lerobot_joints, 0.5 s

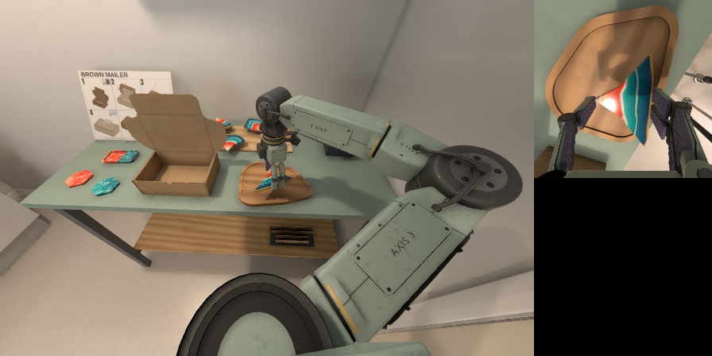R joints 70 106 -82 114 -72 90 121, 653 -81 75, 0 -1 -100, -97 -24 0, 79. Torso joints 585. Base. Camera 235 -10 514, 68 -9 -73, -12 -99 0
{"j1.pos": 70.3, "j2.pos": 106.3, "j3.pos": -82.2, "j4.pos": 114.4, "j5.pos": -72.4, "j6.pos": 90.2, "j7.pos": 121.3, "grip.pos": 66, "t1.pos": 584.8, "forward.pos": 0.0, "left.pos": 0.0, "turn_left.pos": 0.0}

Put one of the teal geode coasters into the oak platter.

{"j1.pos": 71.9, "j2.pos": 106.5, "j3.pos": -86.2, "j4.pos": 118.9, "j5.pos": -73.8, "j6.pos": 85.8, "j7.pos": 139.5, "grip.pos": 58, "t1.pos": 584.8, "forward.pos": 0.0, "left.pos": 0.0, "turn_left.pos": 0.0}
